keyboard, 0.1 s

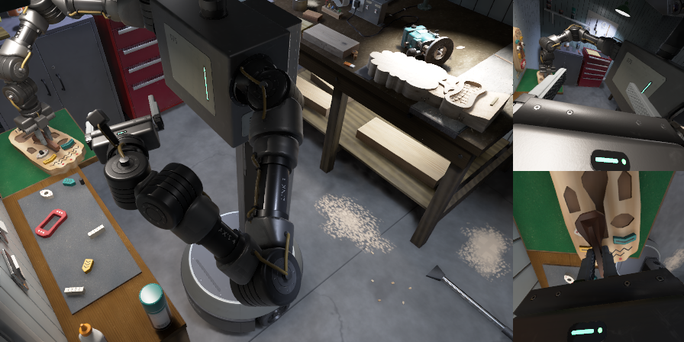R -727 951 1024, 0 100 0, 55 0 84, 14. L -264 506 629, -30 7 95, 95 -12 30, 110. Base. Camera 1056, 0 74 68, 100 0 0

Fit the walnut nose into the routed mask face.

R> a7 f9 w10 x14
